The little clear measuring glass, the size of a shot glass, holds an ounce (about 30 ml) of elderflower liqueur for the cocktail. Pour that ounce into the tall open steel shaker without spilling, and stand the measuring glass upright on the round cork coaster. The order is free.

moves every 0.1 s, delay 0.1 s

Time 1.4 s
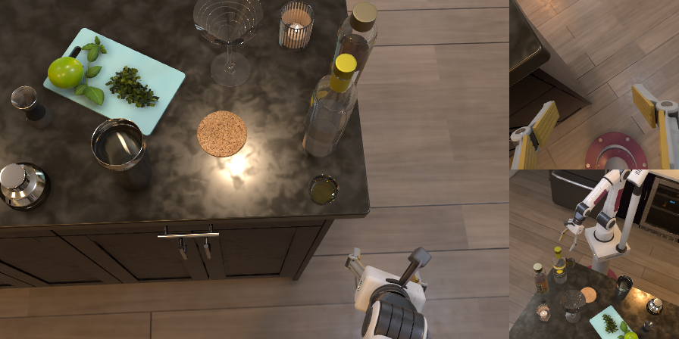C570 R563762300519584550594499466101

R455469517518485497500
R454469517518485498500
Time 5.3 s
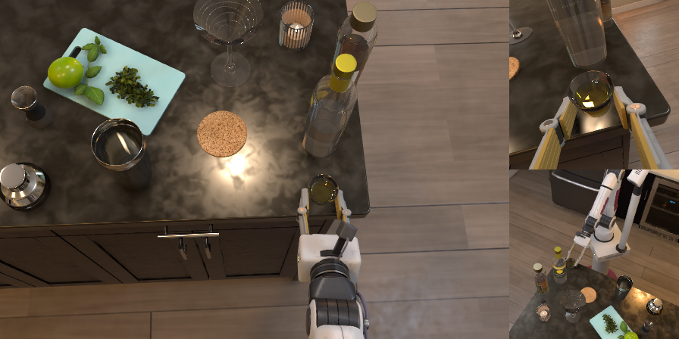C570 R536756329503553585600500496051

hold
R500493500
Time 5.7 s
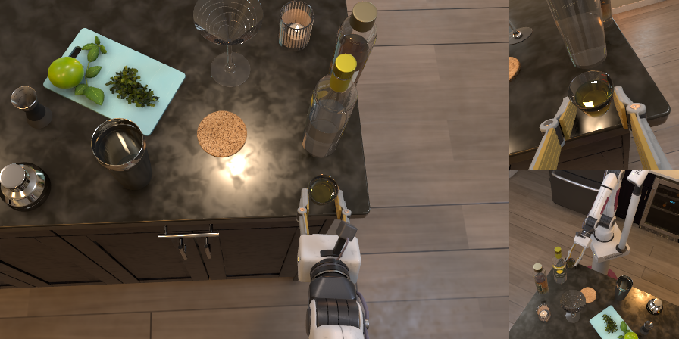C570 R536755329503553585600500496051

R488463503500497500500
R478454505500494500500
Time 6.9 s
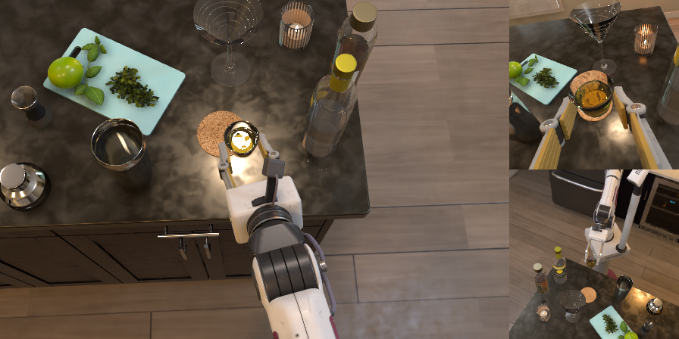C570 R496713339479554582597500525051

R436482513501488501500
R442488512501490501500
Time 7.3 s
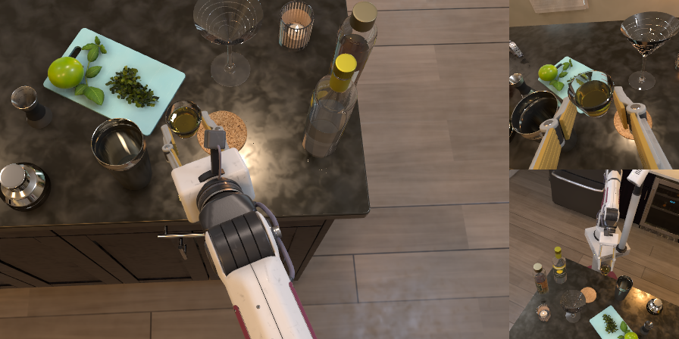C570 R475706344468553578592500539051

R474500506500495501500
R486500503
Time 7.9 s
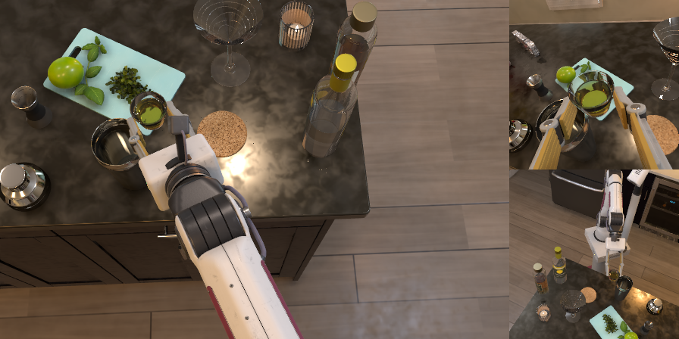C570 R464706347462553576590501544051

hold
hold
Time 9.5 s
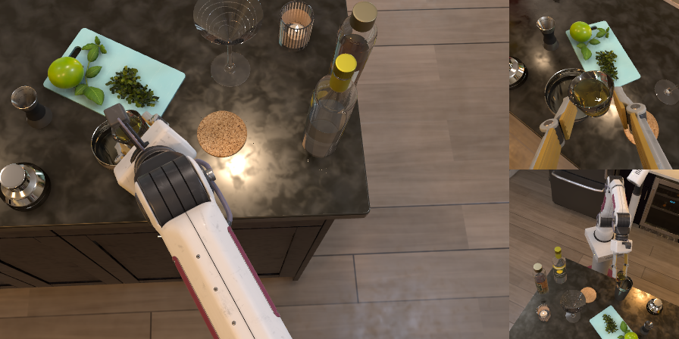C570 R457709342467575558563472572051

R497499508508483487500
R496499507508483487500
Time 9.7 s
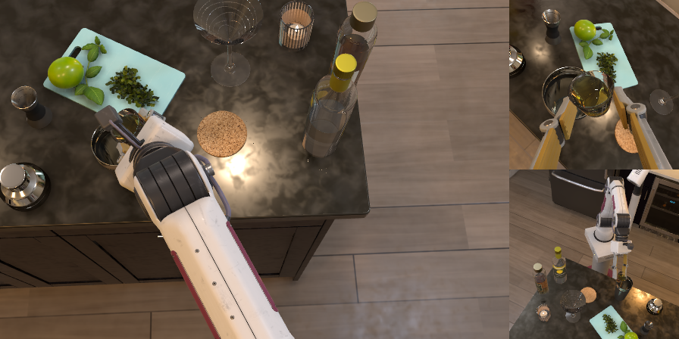C570 R456709343467575557552464577051

R496500506508483487500
R496499504508483487500
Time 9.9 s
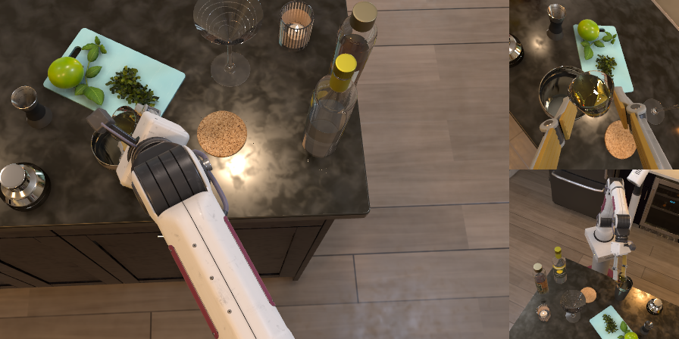C570 R456709345468576557540456580051

R496499504508483487500
R495499503508483488500
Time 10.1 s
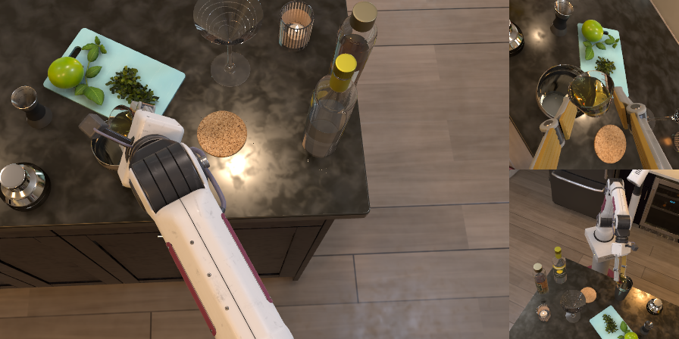C570 R455709345468575557528450582051

R495500503508483488500
R495500503508483488500
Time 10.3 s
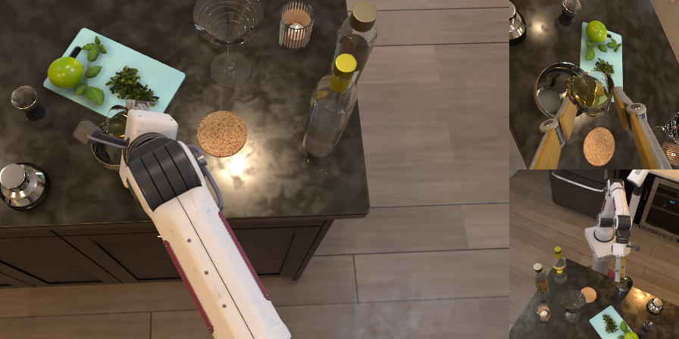C570 R454709346468575557515444582051

R495500502508482488500
R496499501508482488500
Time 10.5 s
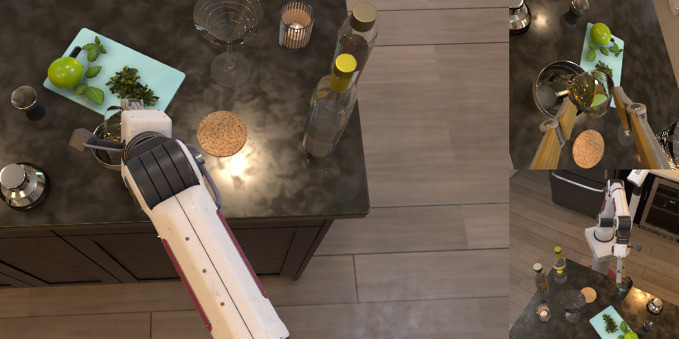C570 R453709346467575558502440580051

R496500500508483488500
R496500501509483488500
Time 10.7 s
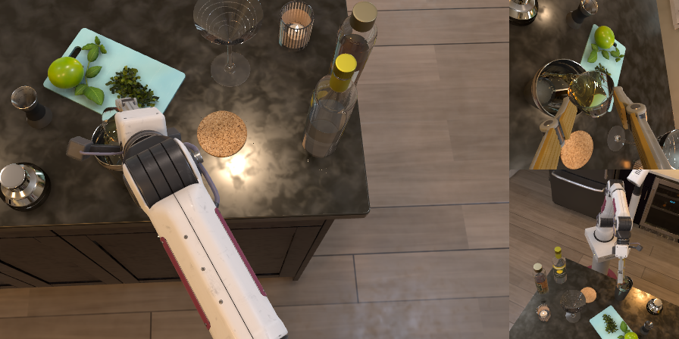C570 R452709347467575557488436576051

R496501501509483488500
R496500500509483488500
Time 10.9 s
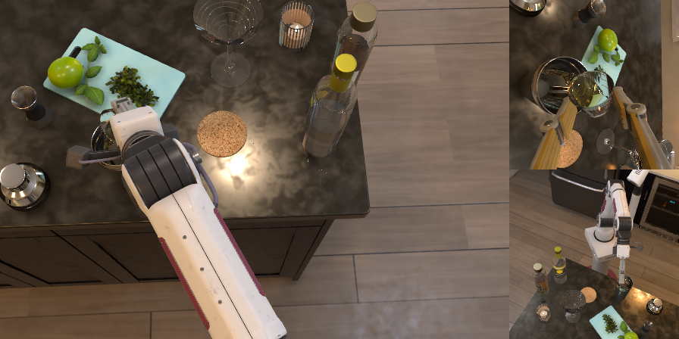C570 R452709347466574558475434571051

R496499499509483488500
R496499499509483488500
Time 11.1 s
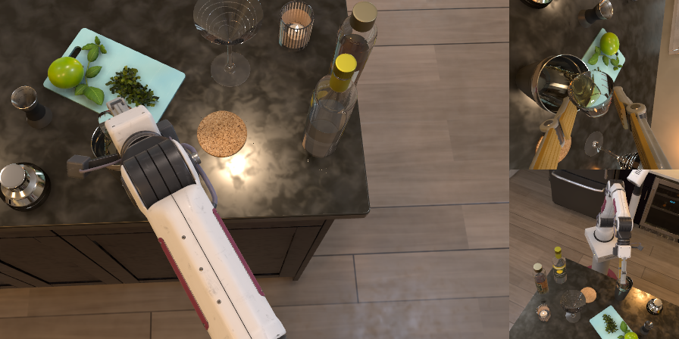C570 R451709347466574558463433564051

R497499499510483488500
R496499499511483489500
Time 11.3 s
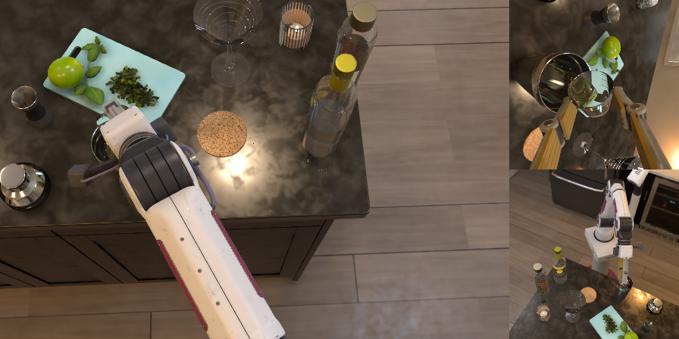C570 R450709347465573558451433556051

R497499498513484490500
R497499498514485492500
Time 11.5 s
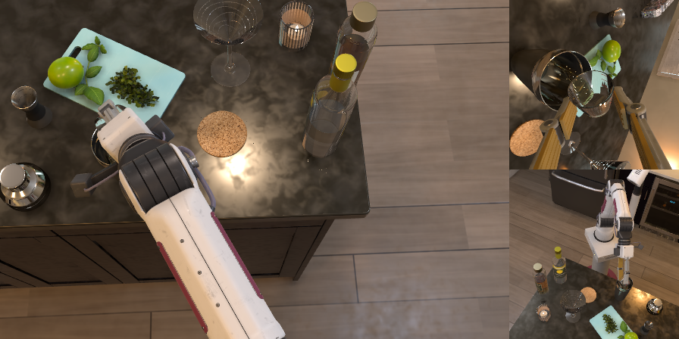C570 R450709347464572559441433546051

R498499496516487493500
R498499496518488495500
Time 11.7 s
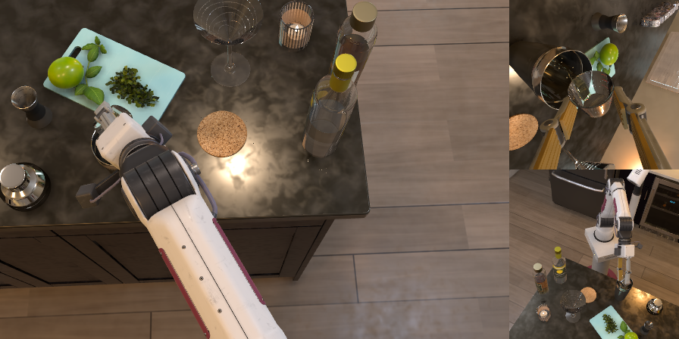C570 R449709346463569562433434534051

R498500495519489495500
R499500496518489495500
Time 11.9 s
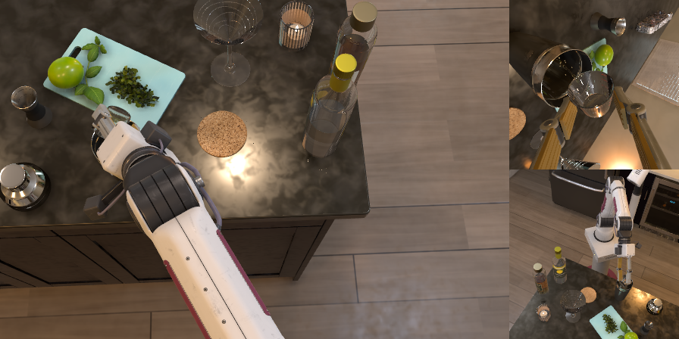C570 R449708346460564566429433521051

R499499497514490493500
R499499498509491492500
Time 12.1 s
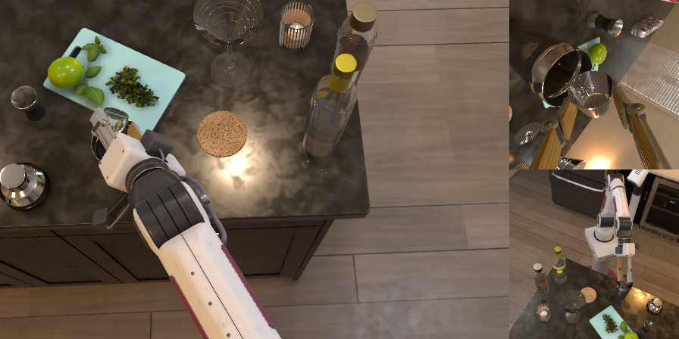C570 R448708345458557570425434509051

R499499499505494494500
hold
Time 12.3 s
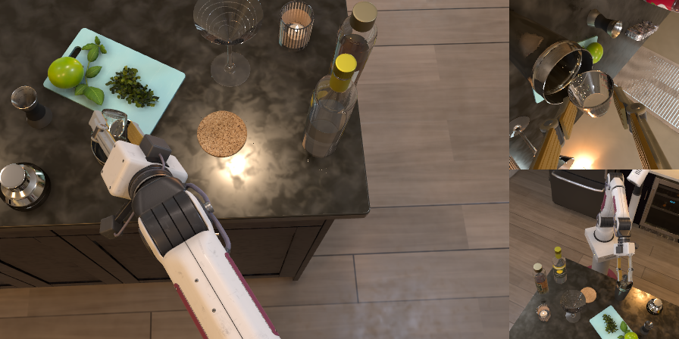C570 R448708345456554572422438500051

hold
hold
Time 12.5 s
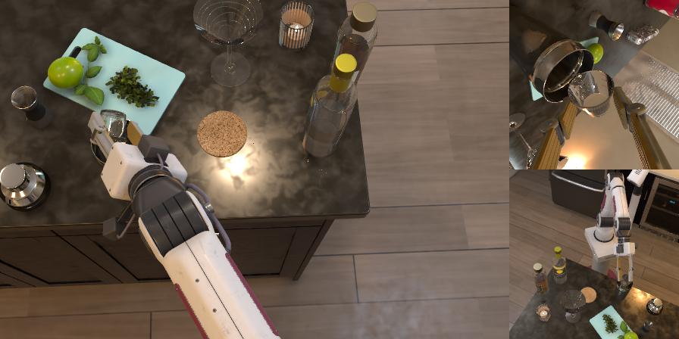C570 R448708344456554571420440496051

R500499500496504505500
R500498500492510512500
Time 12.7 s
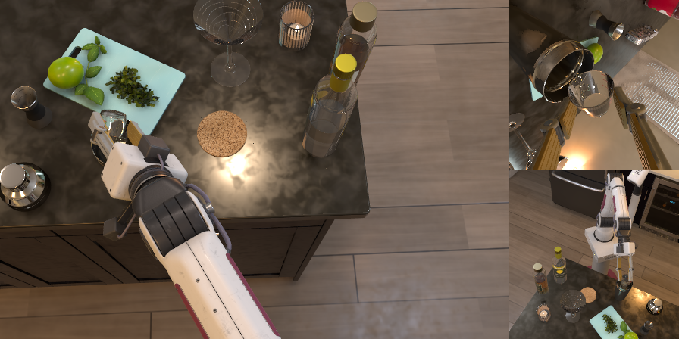C570 R448708344456554571420440496051

R501497500486517522500
R502497501482523529500
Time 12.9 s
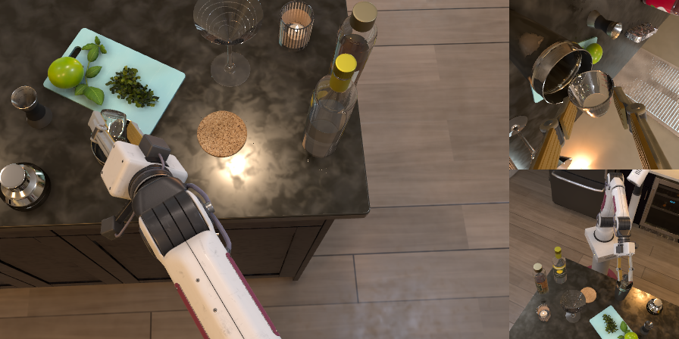C570 R448708344456555571424435502051

R503497502479526534500
R504497502477528535500
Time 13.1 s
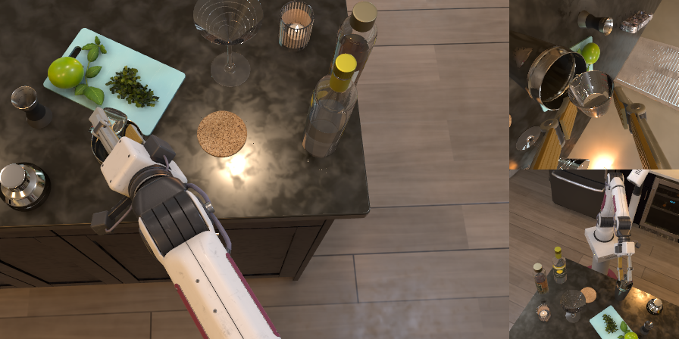C570 R448707344456554571437424519051

R506497503477529536500
R507497503477529537500
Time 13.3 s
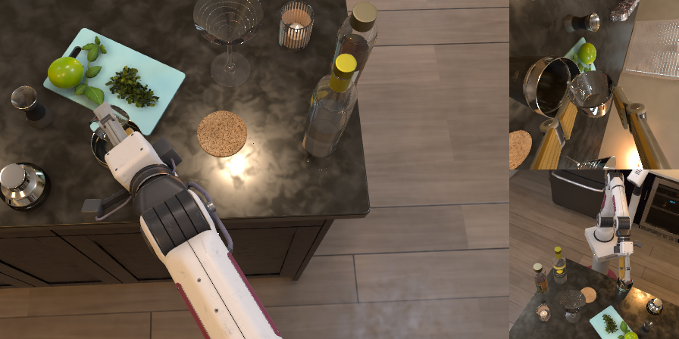C570 R449707345456554572460417538051

R510499505478530537500
R512500506478530537500
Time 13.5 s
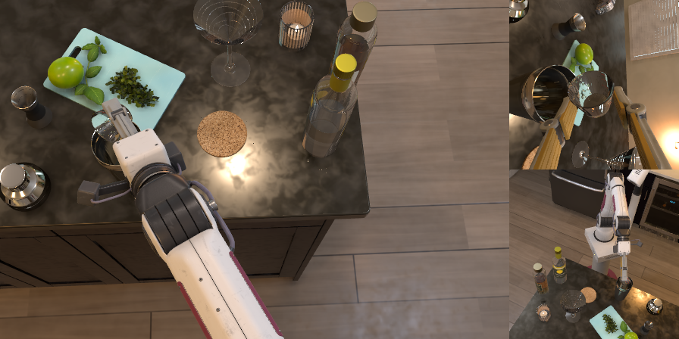C570 R450706345457554572487417555051

R516502508478531537500
R518504509478532538500
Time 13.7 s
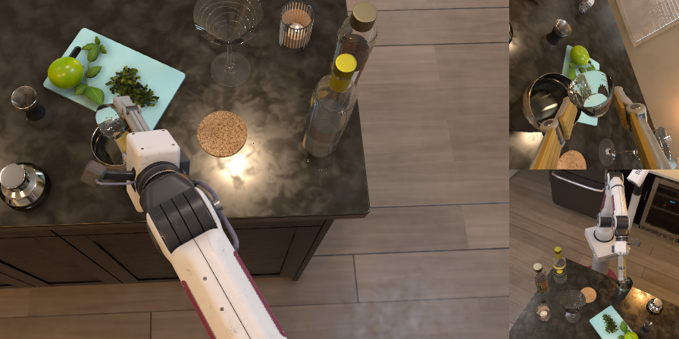C570 R452706346458554573517426565051

R522507510479532538500
R525509511480532537500
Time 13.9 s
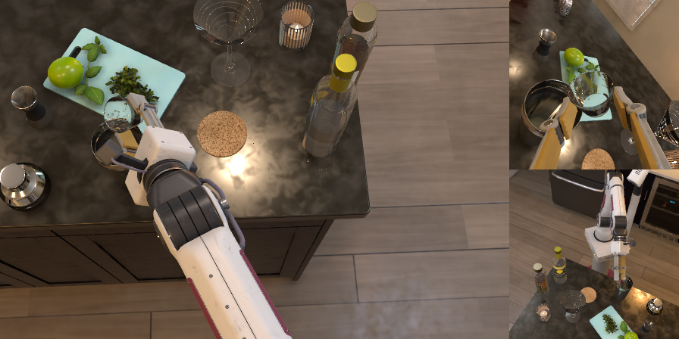C570 R455707348459554574546442568051

R532514514481532536500
R537520517483532534500
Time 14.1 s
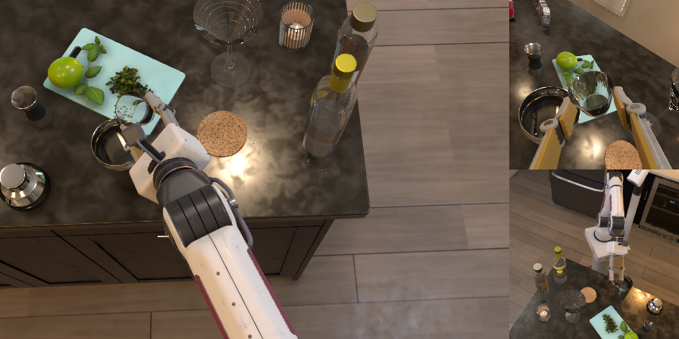C570 R460708350461554575570464562051

R544530521489527525500
R548537522495519513500
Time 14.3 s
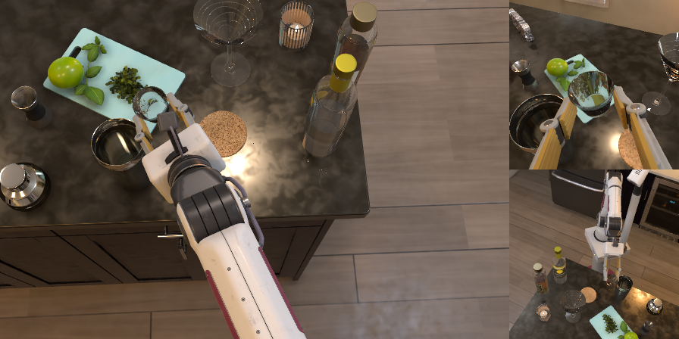C570 R466711352464554576586487549051

R547546522499513504500
R543552520500509500500
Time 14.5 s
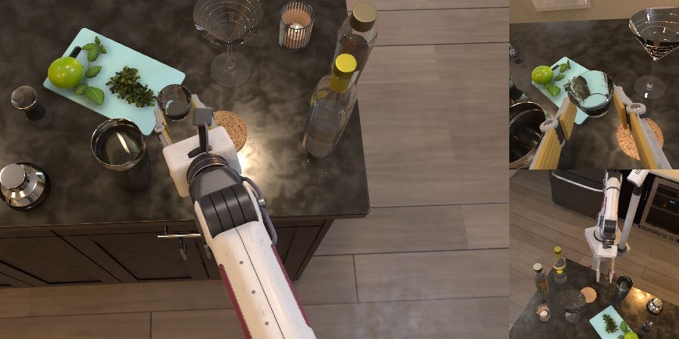C570 R474718356469553579593500537051

R533556515501507500500
R525554511501505499500
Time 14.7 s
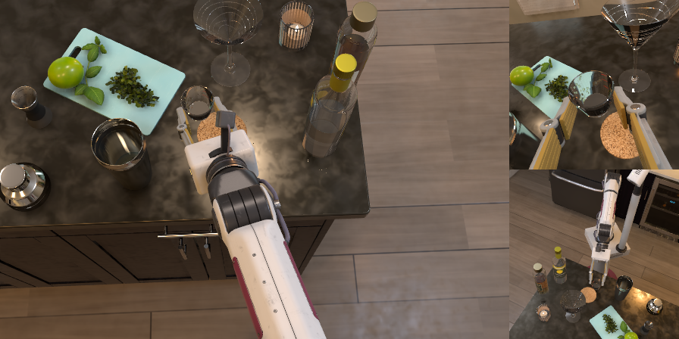C570 R482727360473553580595501531051

R515545506
R509533503
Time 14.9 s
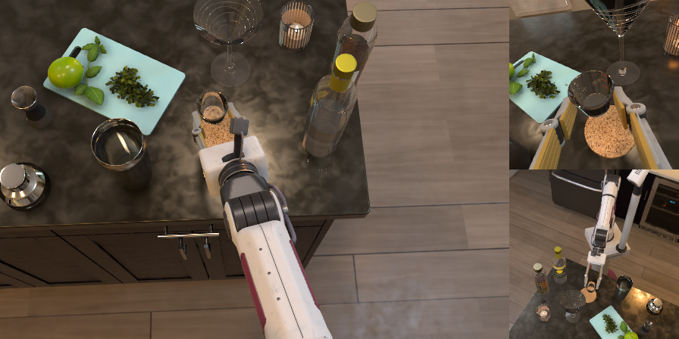C570 R487737362476552582596500528051

R504518501
hold
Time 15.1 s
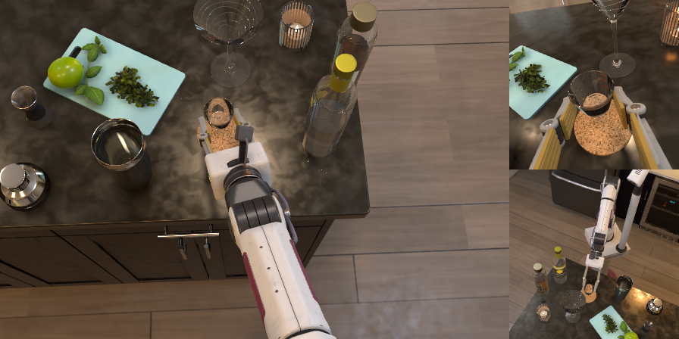C570 R489743362477552582596500527051

R500502500499500500500
hold
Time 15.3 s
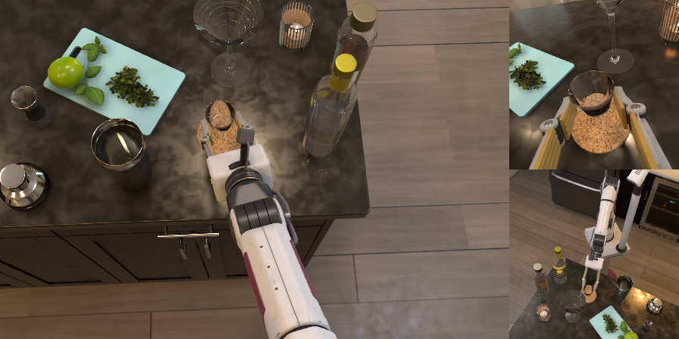C570 R489745363477552582596499527051

hold
R500506499
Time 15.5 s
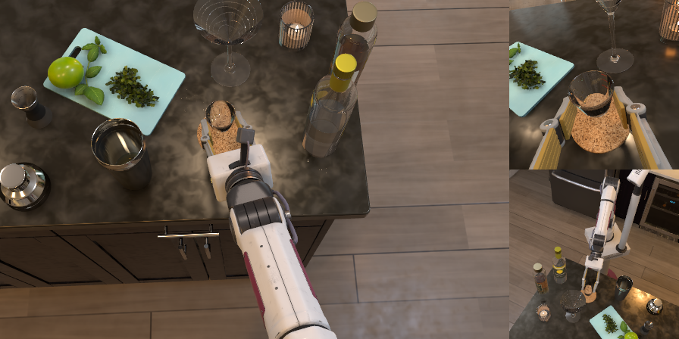C570 R489745363477553582596500527051

R500513498
R500520498
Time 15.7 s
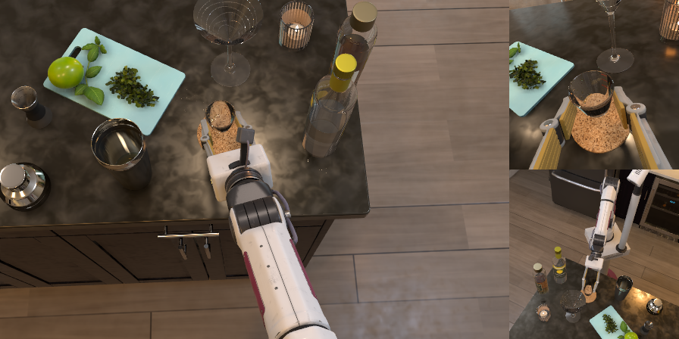C570 R489746363477553582596500527051

R500521498
R500519499
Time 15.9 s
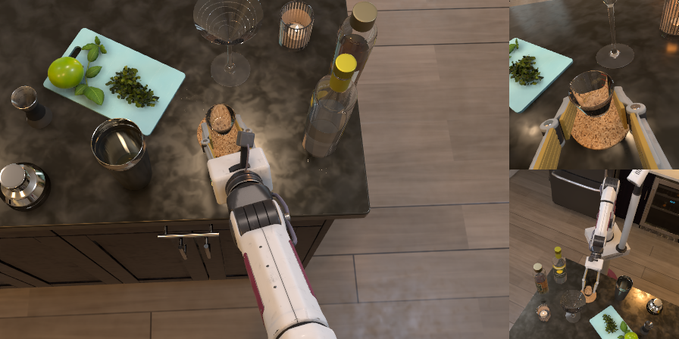C570 R489749362477553582596500527051

R500514499
R500507500
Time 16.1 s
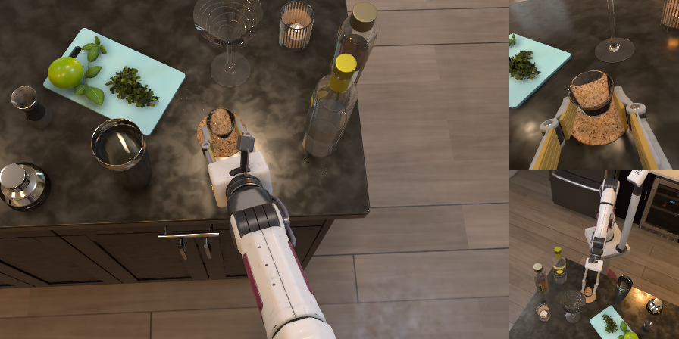C570 R489753362477553582596500527051

hold
hold
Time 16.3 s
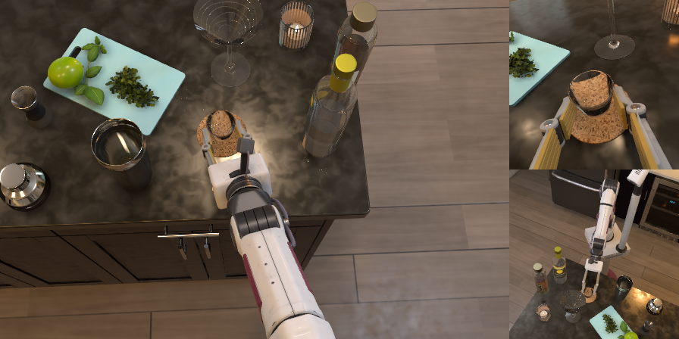C570 R489754362477553582596500527051

hold
hold
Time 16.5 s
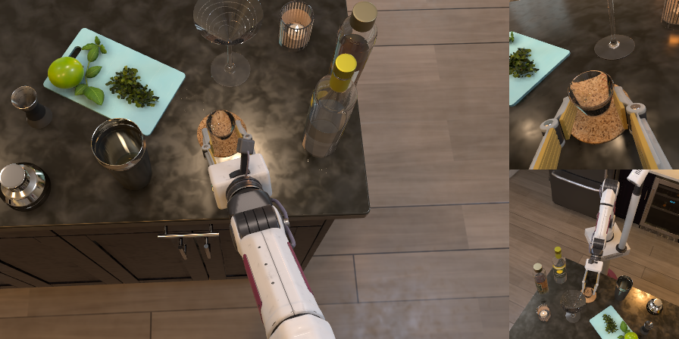C570 R489754362477553582596500527051

hold
hold
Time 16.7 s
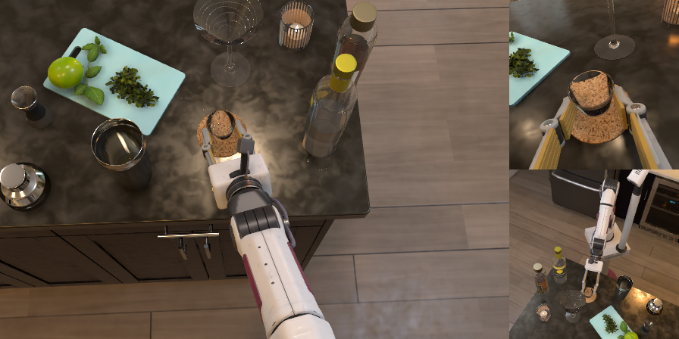C570 R489754362477553582596500527051

hold
R500502500500500500540
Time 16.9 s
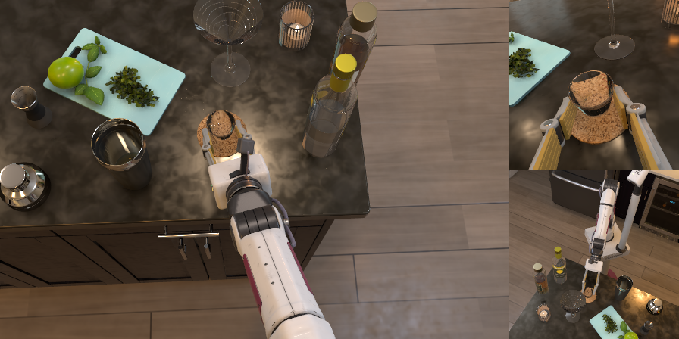C570 R489754362477553582596500527051

R500502500500500500540
R500502500499500500540
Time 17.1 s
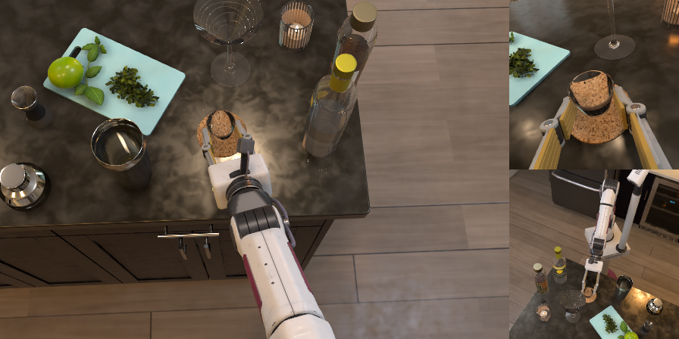C570 R489754362477553582596500527051

R500502500499500500540
R500502500499500500540
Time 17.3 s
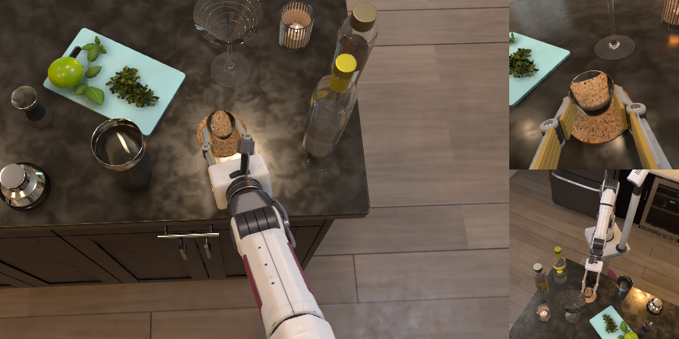C570 R489754362477552582596500527051

R500500500500500500540
R500500500500500500518
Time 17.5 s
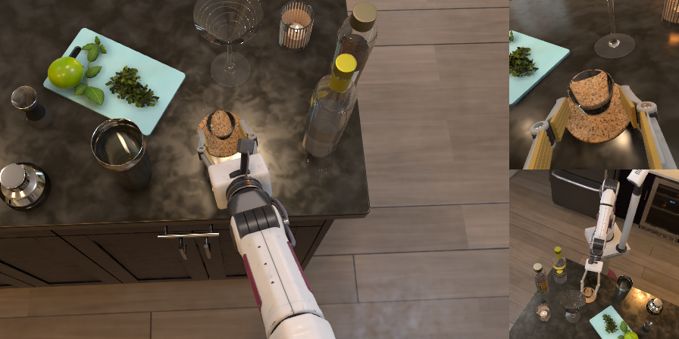C570 R489755362477553582596500527082

hold
R500500500
